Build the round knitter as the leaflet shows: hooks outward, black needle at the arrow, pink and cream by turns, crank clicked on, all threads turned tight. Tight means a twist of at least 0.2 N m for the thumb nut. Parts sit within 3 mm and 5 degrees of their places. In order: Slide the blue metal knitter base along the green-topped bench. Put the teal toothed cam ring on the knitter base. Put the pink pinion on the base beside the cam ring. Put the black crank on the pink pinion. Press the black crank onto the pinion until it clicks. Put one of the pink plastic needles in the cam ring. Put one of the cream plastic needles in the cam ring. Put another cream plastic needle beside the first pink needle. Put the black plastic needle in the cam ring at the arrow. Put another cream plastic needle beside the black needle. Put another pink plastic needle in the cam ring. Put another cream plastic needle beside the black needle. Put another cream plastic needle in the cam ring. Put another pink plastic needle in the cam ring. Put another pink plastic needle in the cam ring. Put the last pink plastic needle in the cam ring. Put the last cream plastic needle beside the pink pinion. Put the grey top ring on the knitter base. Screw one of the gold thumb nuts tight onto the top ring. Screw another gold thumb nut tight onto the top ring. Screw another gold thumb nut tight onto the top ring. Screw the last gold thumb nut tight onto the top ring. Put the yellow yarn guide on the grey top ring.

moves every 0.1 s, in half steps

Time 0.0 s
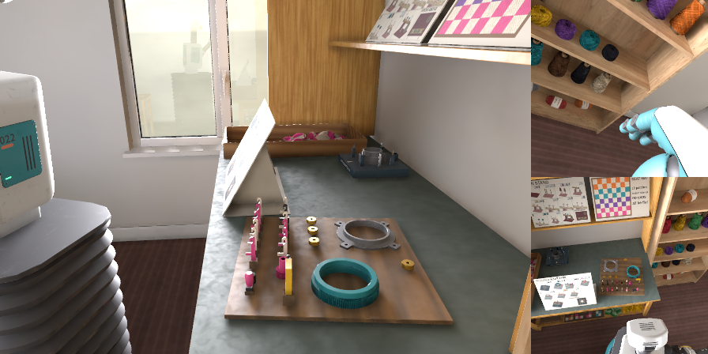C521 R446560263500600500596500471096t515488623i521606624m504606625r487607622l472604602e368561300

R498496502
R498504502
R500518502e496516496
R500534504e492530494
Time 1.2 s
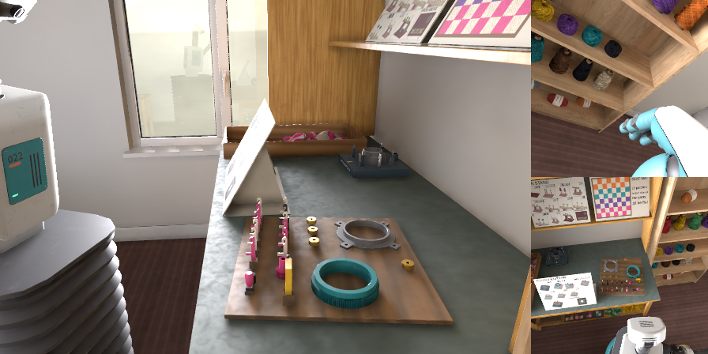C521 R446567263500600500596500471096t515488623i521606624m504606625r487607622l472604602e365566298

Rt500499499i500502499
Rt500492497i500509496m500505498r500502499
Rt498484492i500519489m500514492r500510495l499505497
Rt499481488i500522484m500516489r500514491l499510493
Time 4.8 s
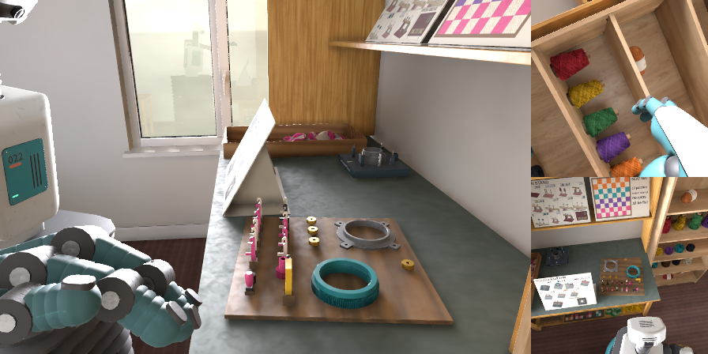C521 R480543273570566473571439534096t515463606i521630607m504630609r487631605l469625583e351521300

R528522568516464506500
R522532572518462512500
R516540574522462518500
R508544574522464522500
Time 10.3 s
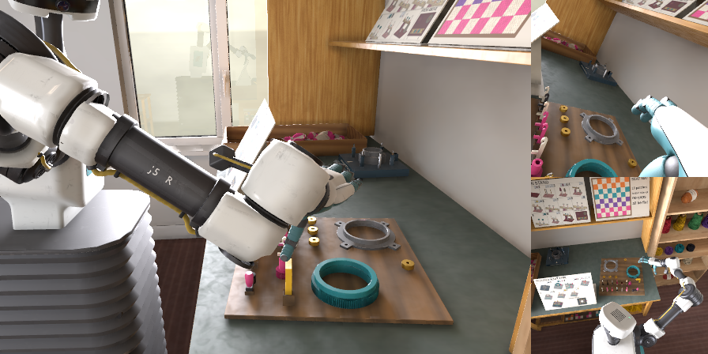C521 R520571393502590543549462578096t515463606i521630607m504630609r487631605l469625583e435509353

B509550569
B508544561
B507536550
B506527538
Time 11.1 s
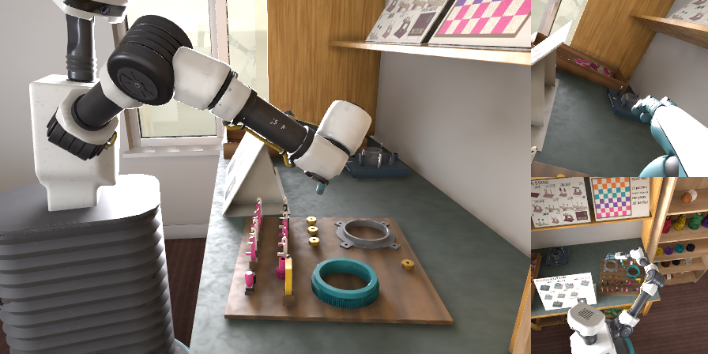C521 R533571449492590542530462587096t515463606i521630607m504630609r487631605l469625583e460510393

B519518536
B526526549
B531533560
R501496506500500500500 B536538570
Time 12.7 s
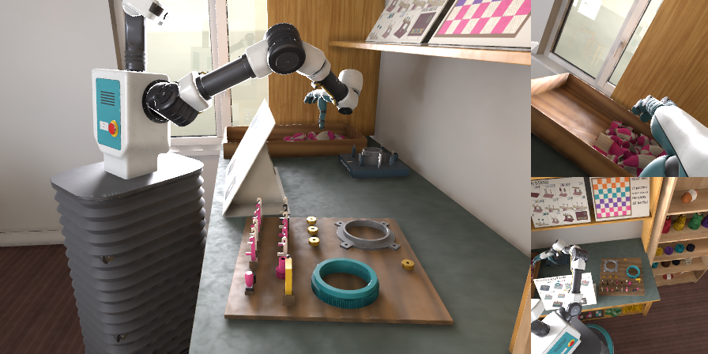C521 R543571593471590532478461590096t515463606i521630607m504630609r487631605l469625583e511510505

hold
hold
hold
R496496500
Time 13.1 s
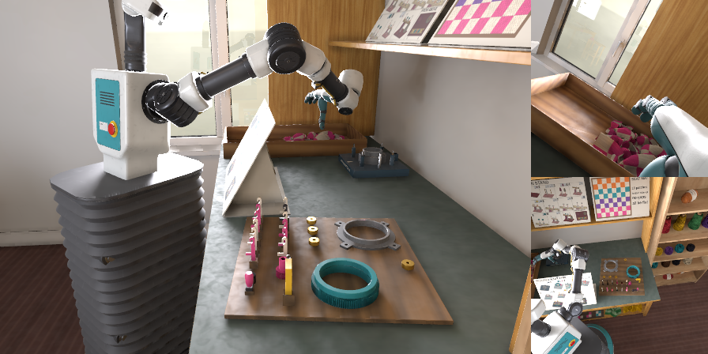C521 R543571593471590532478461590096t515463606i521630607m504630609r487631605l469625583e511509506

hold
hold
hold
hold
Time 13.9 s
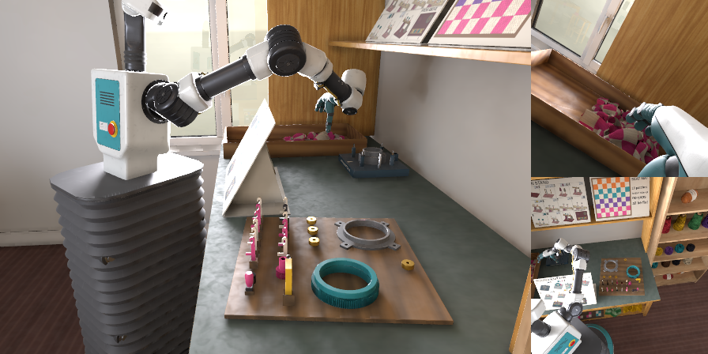C521 R553575590481594528492470595096t515474616i521618617m504618619r487618615l472614595e511511504

R600530474476548486500t501506503i500487508m500487507r500488507l500489509
R604532474472548485500t500505502i500493504m500494503r500495503l500495504
R604532476470548487500t500504502i500494503m500495503r500495503l500496503
R604534476470548489500t500505503
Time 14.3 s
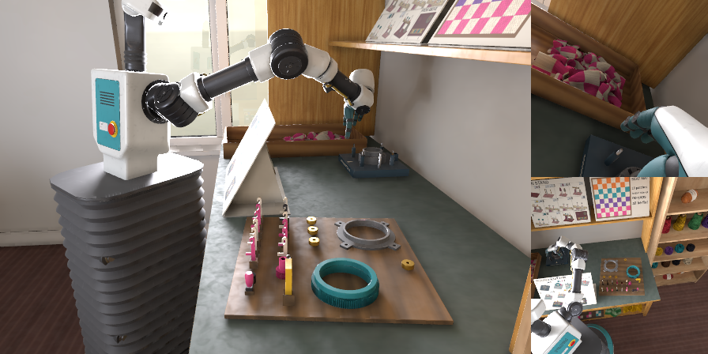C521 R575582584496599514521487597096t515481619i521608623m504608625r487609621l472606601e513513507

R596538478474544494500t500507504
R584542480476538496500t500508502i500493503m500495501
R556544487484526498500t500501500i500499500m500499500
R530542493490516498500t500504501i500499500m500499500
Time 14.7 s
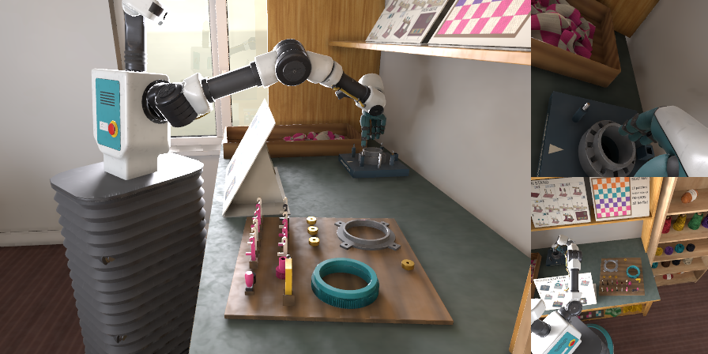C521 R590591580499600501542499591096t515487622i521603625m504605626r487607622l472605602e516518517

R508526498t500500501i500504499m500502499
R500508498498502498500
R496498500m500501500
hold
hold
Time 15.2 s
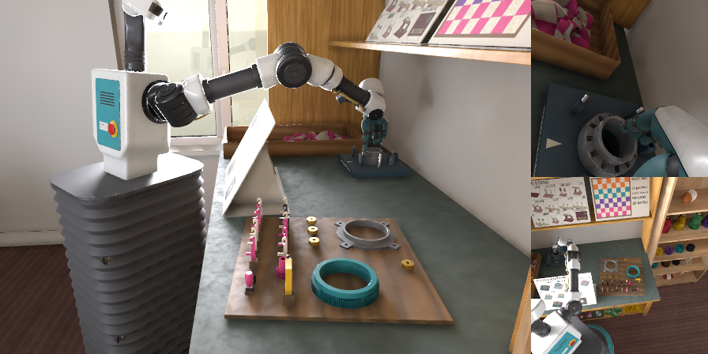C521 R591594580500600500544500590096t515488623i521606624m504606625r487607622l472605602e517520519

hold
R494510504
R490524506
R490536506
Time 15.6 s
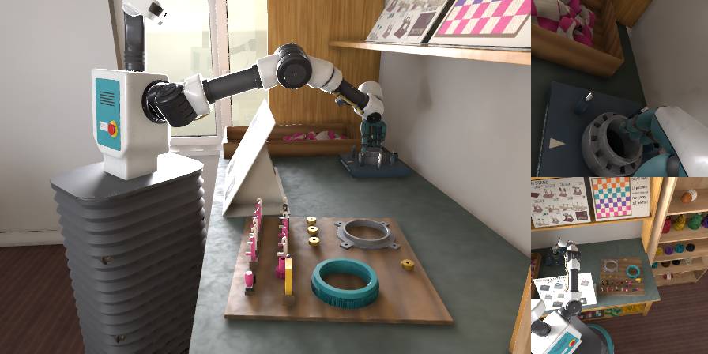C521 R590597581500600500544500590096t515488623i521606624m504606625r487607622l472605602e517521520

R492536504
R496536502
R496530500
R496518498
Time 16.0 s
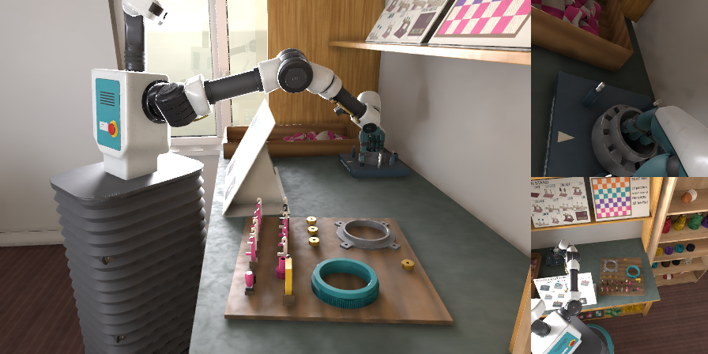C521 R590605581500600500544500590096t515488623i521606624m504606625r487607622l472605602e518524521

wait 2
R496496500
hold
R494496496
R490494486
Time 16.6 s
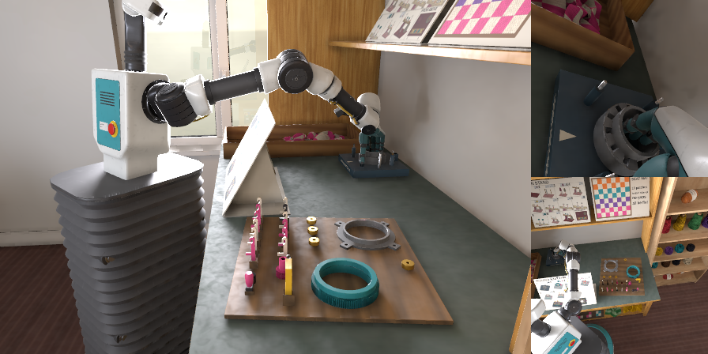C521 R590605581500600500544500590096t515488623i521606624m504606625r487607622l472605602e518524521

R484494478
R480494474
R478494474
R479496472498500500500
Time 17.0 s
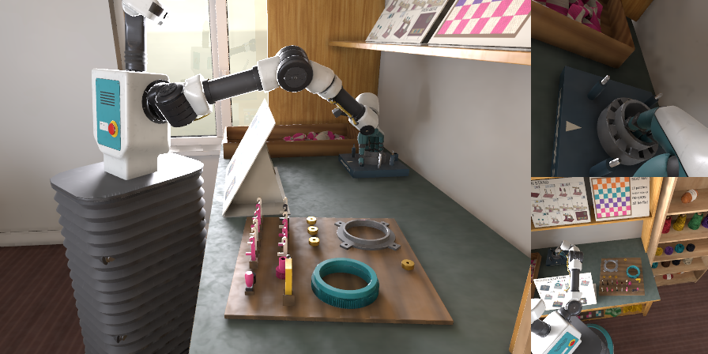C521 R588605578500600501544499590096t515488623i520610622m504606625r488608622l472605602e517522515

R477498470i502492503
R475498468i503489505r499495501
R477498470i503484507r499491503
R480498476i504480508m500494501r498488504
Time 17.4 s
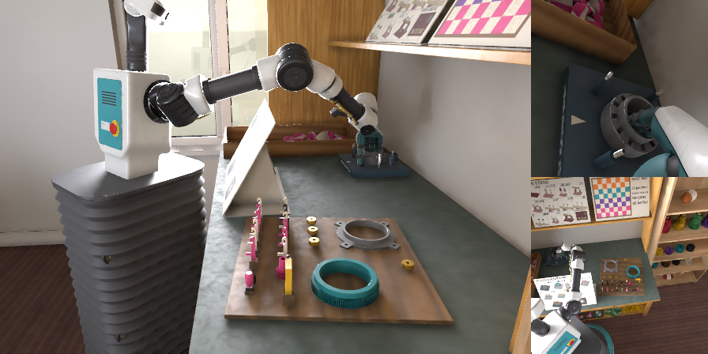C521 R586604574500600500544500590096t515488623i517619618m504612624r490616618l472605602e517521510

Ri504477509m500492501r497485505
Ri505475510m500491501r497484505
Ri505473509m500490501r496483505
Ri505472509r496483505
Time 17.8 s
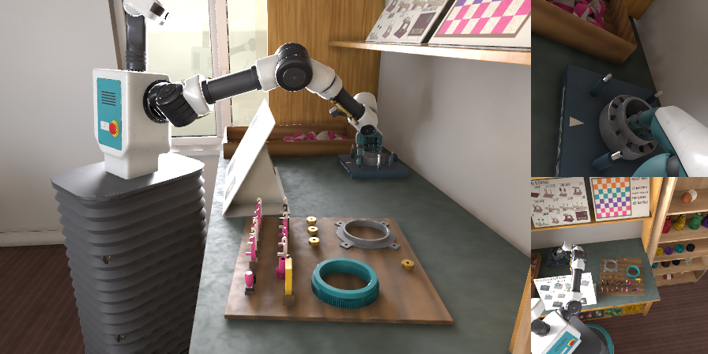C521 R585604573500600500544500590096t515488623i517615620m504610624r490613619l472605602e516521508

R488504488500500500500i505471509m500491501r496483504 B497499500
Ri506472508r495484504 B490497502
Ri506472507m500494501r495484503 B482494503
Ri506472507 B474491504
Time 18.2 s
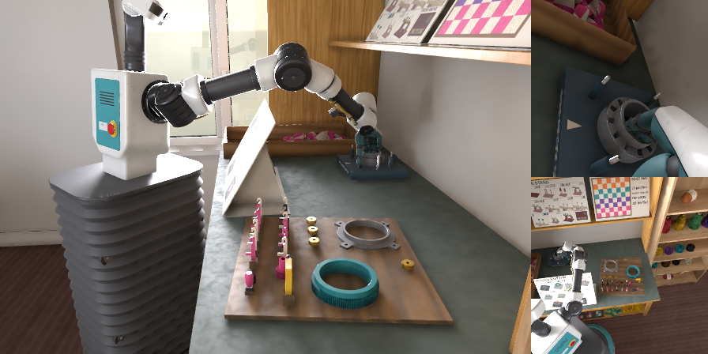C521 R584604572501600501544499590096t515488623i518611622m504605625r490608621l472605602e515521505

Rr494485503 B466489505
Ri507471508r494484503 B458487507
B452484508
Ri508470508m501494502r494483504 B447482509
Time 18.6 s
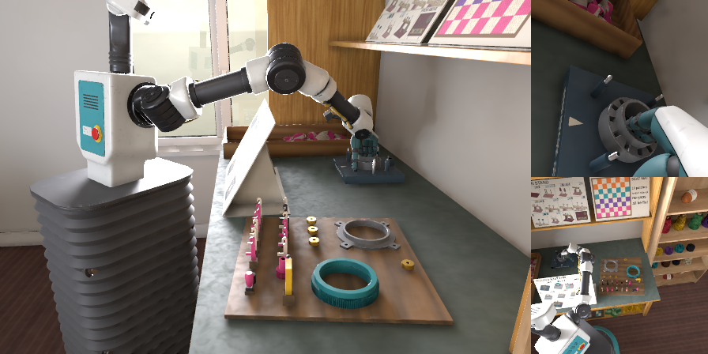C521 R577603560501600501543499590096t515488623i517612621m504606625r489609621l472605602e509521492

R481506481r494483504 B443481510
Ri508470508r494483503 B439480511
Ri509470508m500494501 B437479511
Ri509470508r494482503 B436479511
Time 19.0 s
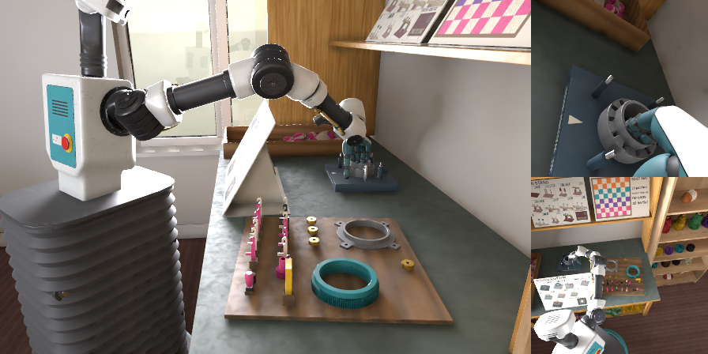C521 R566603541502600501540498592096t515488623i518611622m504606626r488608621l472605602e500520471

Ri509470508m500495500r494482503 B438479511
Ri509470507r494481504 B439479511
Ri504475505m500487502r498489502 B441480511
Ri500488503m501488502r503508499 B445482510
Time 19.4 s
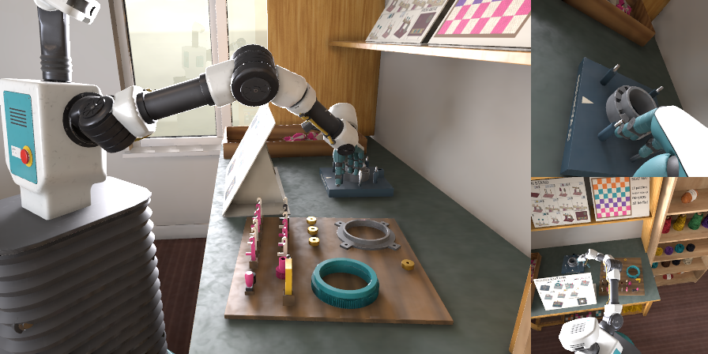C521 R555602519502600502538497593093t515488623i526590628m504603626r483591624l471604602e492521448

Ri498505499m500502500r504511498 B450484510
Ri497520496m500505499r504512498 B457485509
Ri495517496r502508498 B463487509
Ri496512496 B470490507
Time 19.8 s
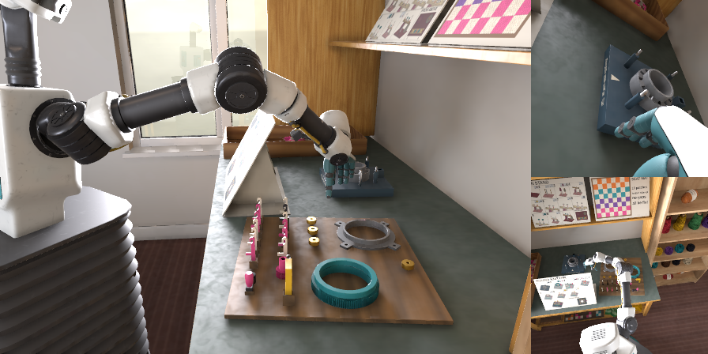C521 R547604505501600500534500594096t515488623i524600626m504605625r487605622l472605602e487521434

Rm500501500 B478493504
B486495502
hold
hold
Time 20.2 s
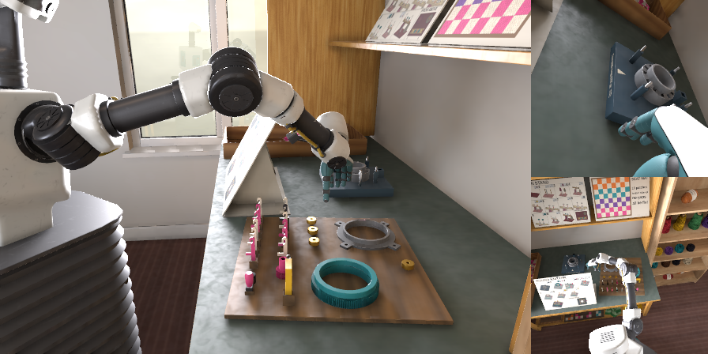C521 R544604499501600500533500594096t515488623i521601626m504606625r487607621l472605602e485521428

hold
B500500500
hold
hold
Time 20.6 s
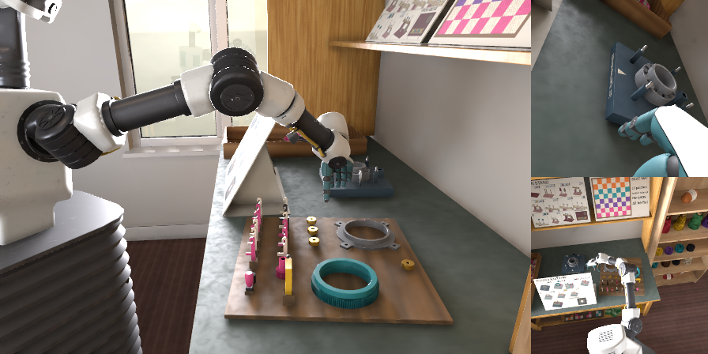C521 R545605500500600500533500594096t515488623i521601626m504606625r487607621l472605602e485521428

hold
hold
hold
hold
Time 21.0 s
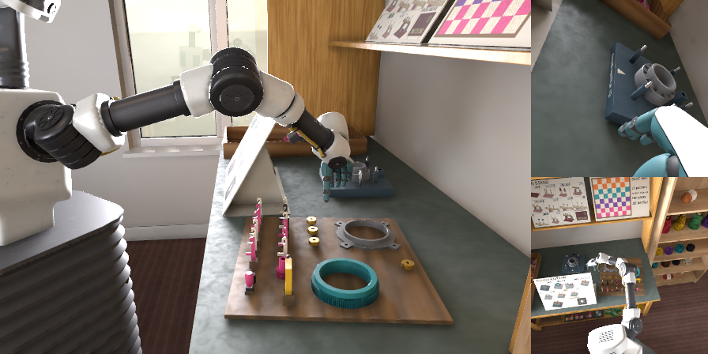C521 R545605500500600500533500594096t515488623i521601626m504606625r487607621l472605602e485521428

hold
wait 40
R496474499
R496450499
R498428500
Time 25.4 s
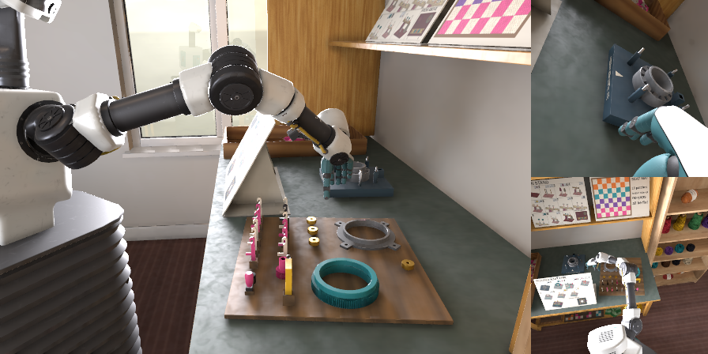C521 R545601500501600500533500594096t515488623i521602625m504606625r487607621l472605602e484520427

R496428497
R496448497
R496474499
hold
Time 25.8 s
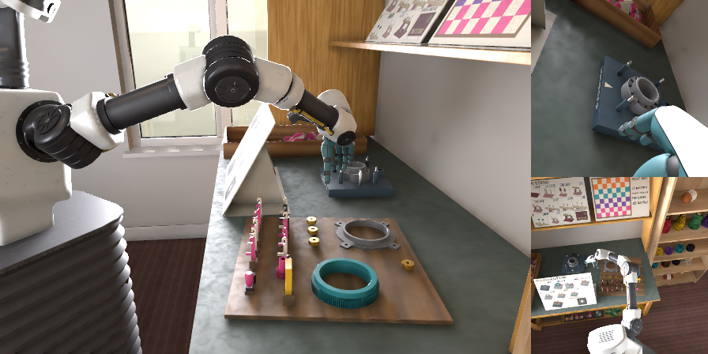C521 R545591499501600500534500594096t515488623i521602625m504606625r487607621l472605602e483516425

hold
hold
B501501499
B504503496
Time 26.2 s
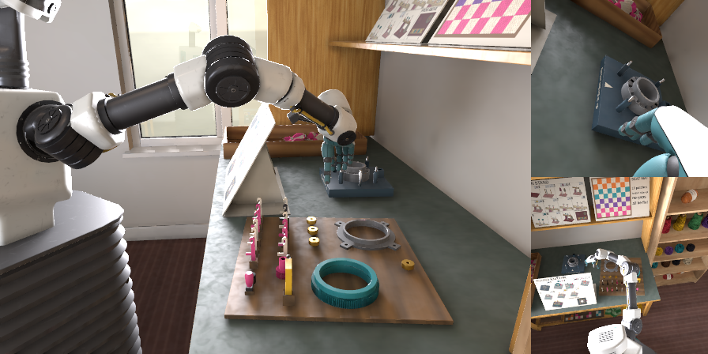C521 R545592500500600500533500594096t515488623i521602625m504606625r487607621l472605602e483516426

B509506492
B515510487
B521514482
B527518477
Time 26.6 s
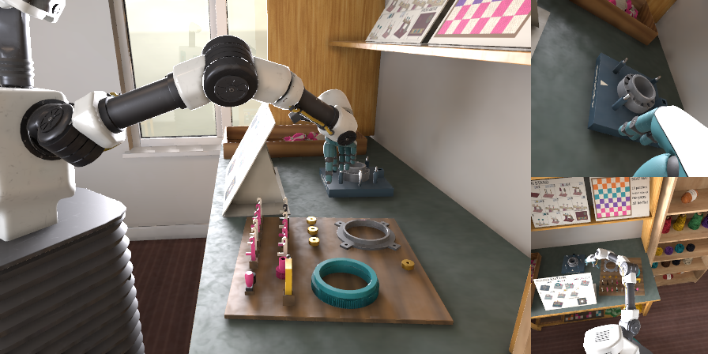C521 R547592500500600500537500593096t515488623i521602625m504606625r487607621l472605602e482516428

B532521473
B537524469
B541526466
B544528463
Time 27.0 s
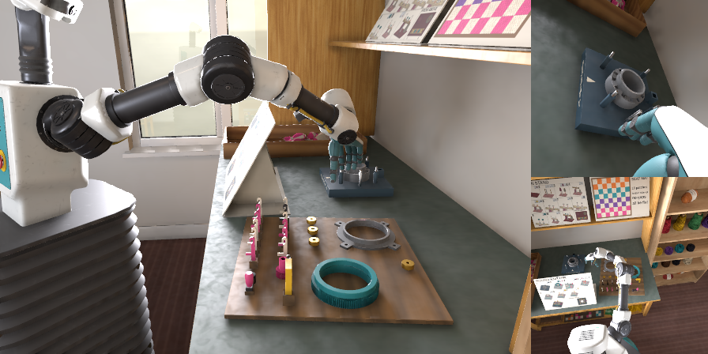C521 R551592501500600500544500590096t515488623i521602625m504606625r487607621l472605602e481516436

B547530460
B550532457
B552533456
B553533455
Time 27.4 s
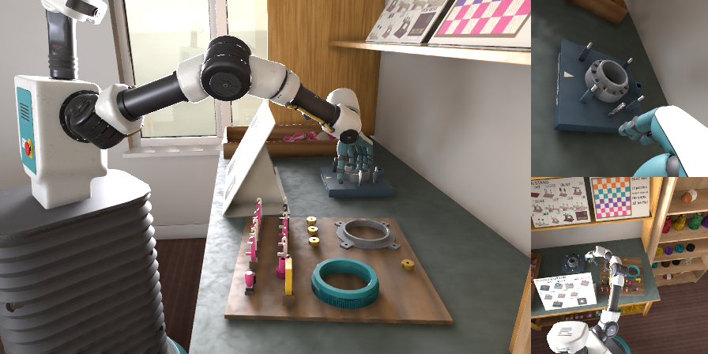C521 R558592502500600500555500584096t515488623i521602625m504606625r487607621l472605602e481516445

B554534455
B555534454
B554534455
B553533455
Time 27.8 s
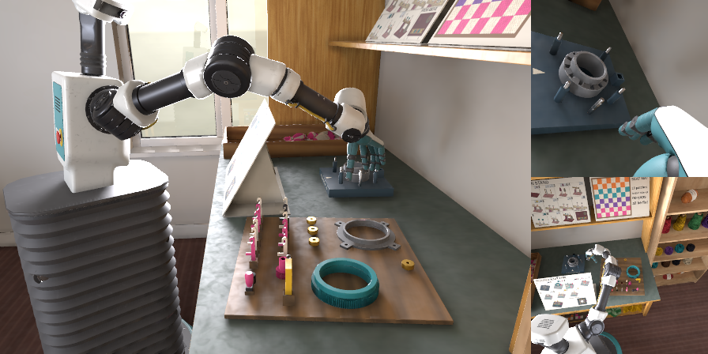C521 R566592502500600500565500576096t515488623i521602625m504606625r487607621l472605602e481516456

B551532457
B548530459
B545529462
B541526465
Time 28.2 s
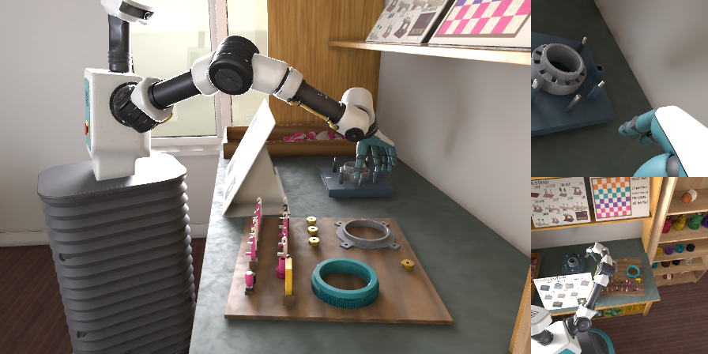C521 R572592502500600500574500567096t515488623i521602625m504606625r487607621l472605602e483516465

B537524469
B532521472
B527518476
B522514481
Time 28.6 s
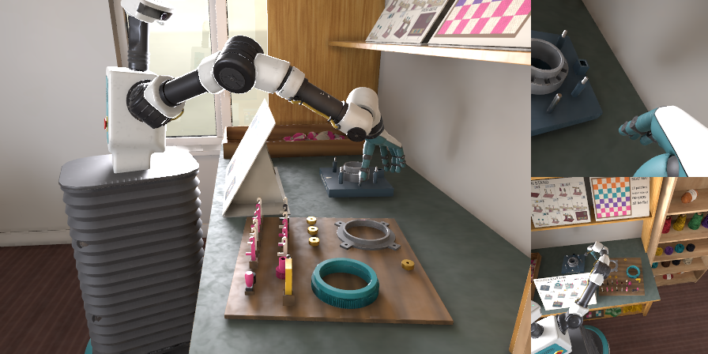C521 R576592501500600500579500562096t515488623i521602625m504606625r487607621l472605602e485516471

B517511486
B511508491
hold
hold
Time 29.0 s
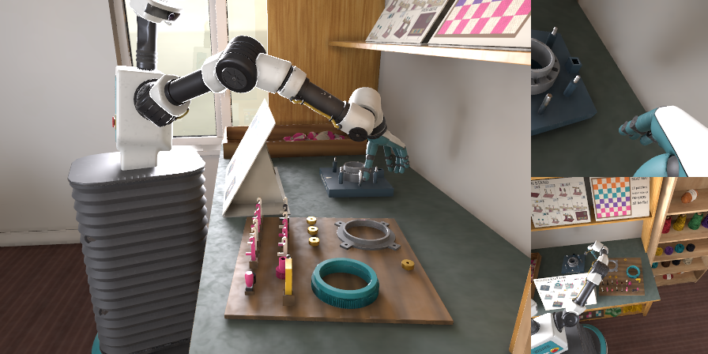C521 R579592500500600500581500559096t515488623i521603625m504606625r487607621l472605602e486516473

hold
hold
hold
hold
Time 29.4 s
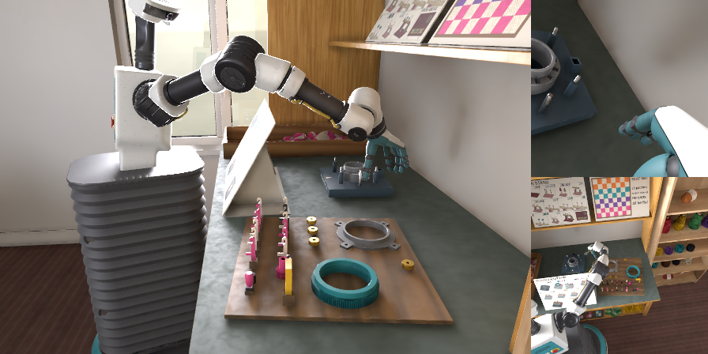C521 R578592500500600500581500559096t515488623i521603625m504606625r487607621l472605602e486516474

hold
hold
hold
hold
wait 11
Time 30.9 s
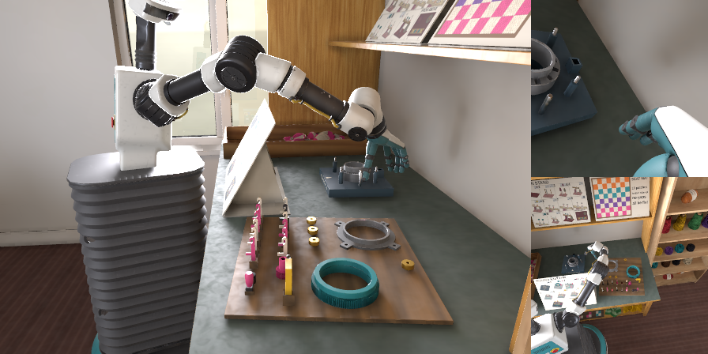C521 R578592500500600500581500559096t515488623i521604625m504606625r487607621l472605602e486516474

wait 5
R489496523500490500500
R481496547500480500500
R472494574500470500500
R468494588500464500500
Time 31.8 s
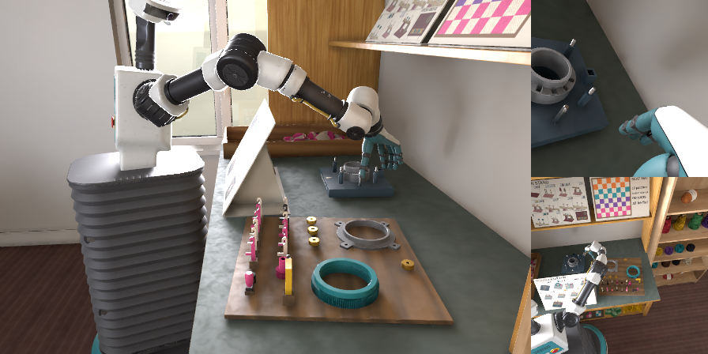C521 R577592506500600500576500565096t515488623i521604625m504606625r487607621l472605602e487515476

R464494598500460500500
R463496601500458500500
R463496601502460499500
R465498596502460499500
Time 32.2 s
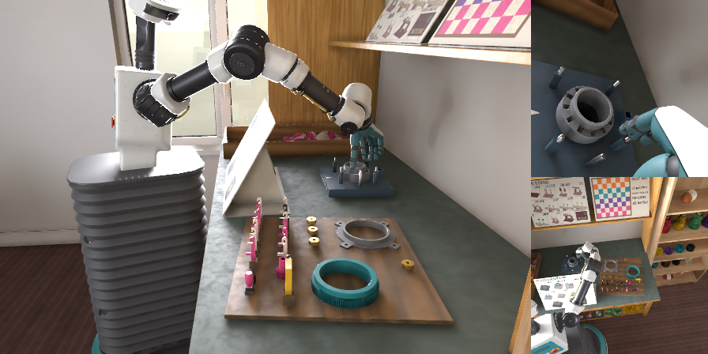C521 R570591527500600499553500585096t515488623i521604625m504606625r487607621l472605602e489510484

R470502580500466500500
R476508559500474500500
R486506534
R493500513503496501500
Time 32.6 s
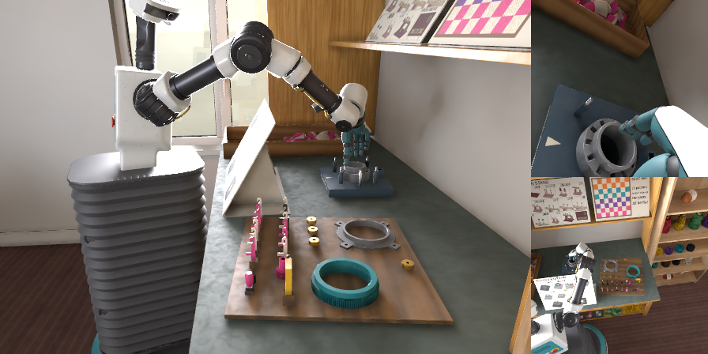C521 R565593539500600499536500593096t515488623i521604625m504606625r487607621l472605602e492508492

R496496502
hold
hold
hold
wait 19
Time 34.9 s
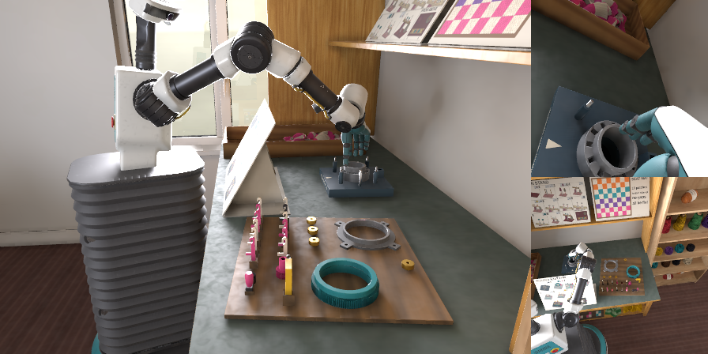C521 R565593539500600500537500593096t515488623i521604625m504606625r487607621l472605602e492508492

Ri501502499m500487500r500492500l496508494
Rm500486500l495506496
Rr500493500l495505496
Ri500505498l497505496
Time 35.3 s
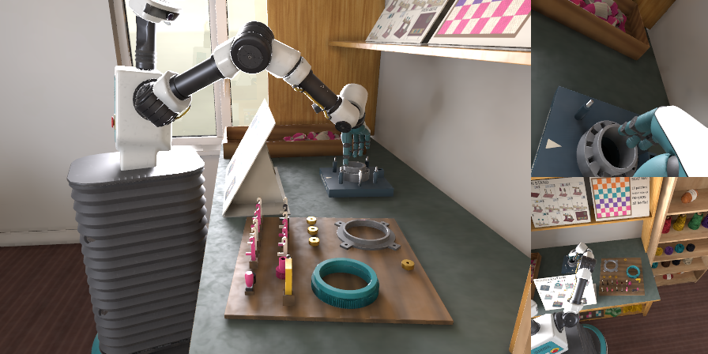C521 R565593539500600500537500593094t515488623i521602626m504593625r488599621l467609599e492508492

Ri500505498l498506495
hold
Rl498506495
Rl498505495
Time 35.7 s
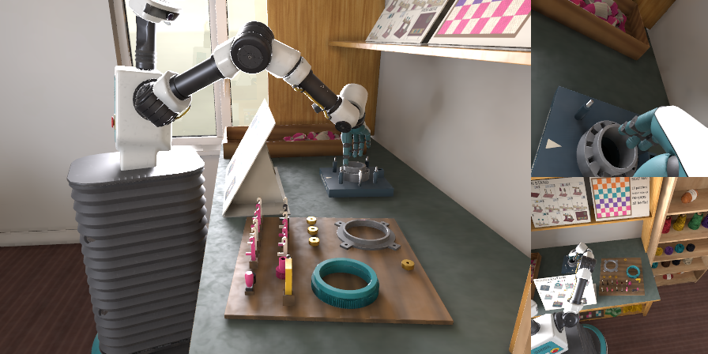C521 R565593539500600500537500593094t515488623i521603625m504593625r488598621l466613596e492508492

Rl498505495
Rl498505495
hold
Rl498505495
hold
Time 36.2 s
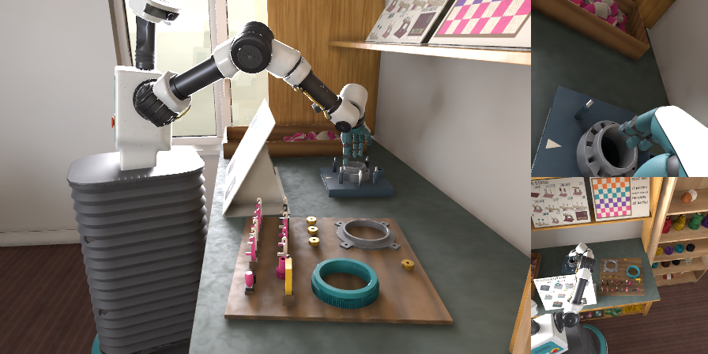C521 R565593539500600500537500593094t515488623i521603625m504593625r488598621l464619590e492508492

R496504500499502498500l500501499
R495516498499506498500
R494528496500508500500
R494534496500506500500
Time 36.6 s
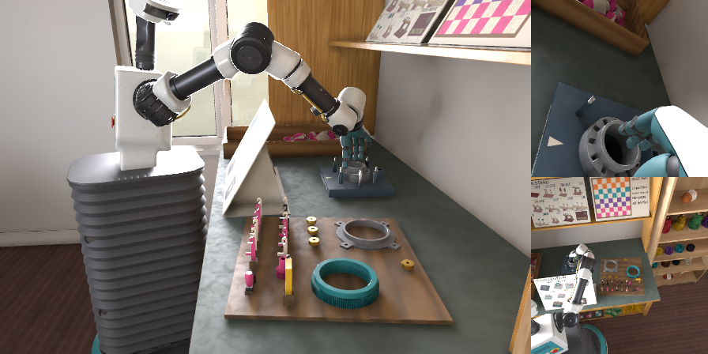C521 R565596539500600500539500592094t515488623i521603625m504593625r488598621l463621588e492509492

R495538498
R496536502
R498534501
R496532502
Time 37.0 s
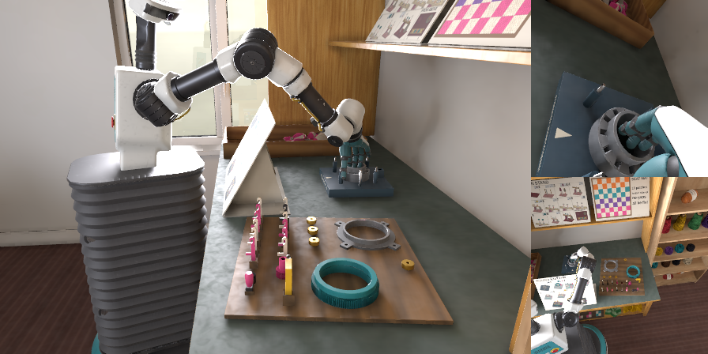C521 R565603539500600500540500591094t515488623i521603625m504593625r488598621l463621588e494512493

R498524501
R496512502
hold
R496496500500502500500
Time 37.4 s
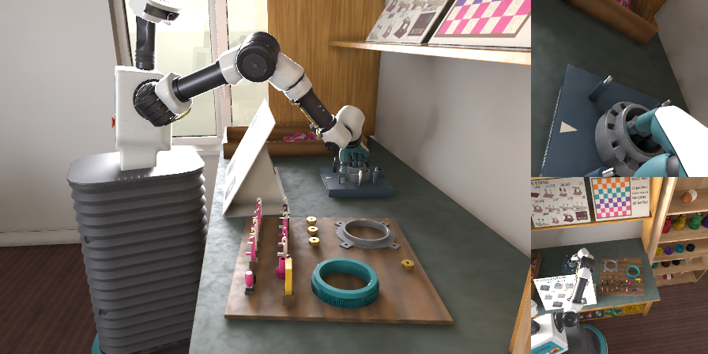C521 R565608539500600500540500592094t515488623i521603625m504593625r488598621l463621588e495513493

hold
R498496501
R497496499
R493496490500496500500
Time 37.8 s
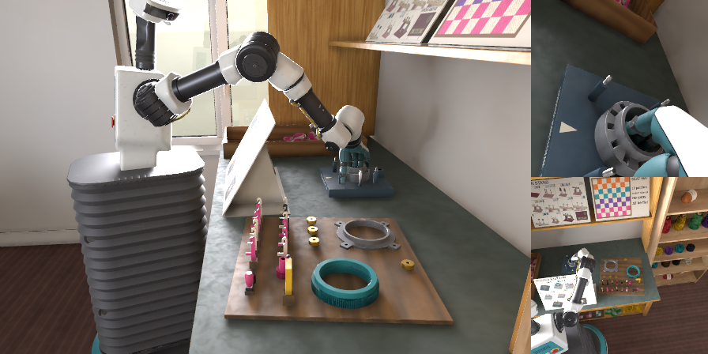C521 R565608538500600500541500591094t515488623i521603625m504593625r488598621l463621588e495513493

R487496478500494500500
R483496466500490500500i500506498
R479496462498490501500i502509496
R477498458500490500500i505508496r500497501
